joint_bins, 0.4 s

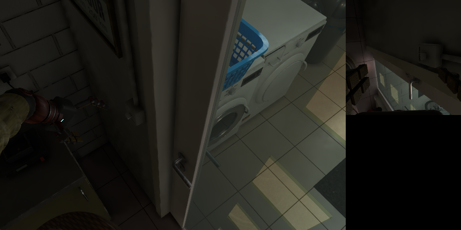R joints -50 -31 50 111 -46 47 13, 392 209 1270, 52 -20 -83, 78 -30 55, 132. Torso joints 421. Camera 102 -267 2096, 47 28 -84, 54 -84 2

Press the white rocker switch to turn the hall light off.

done
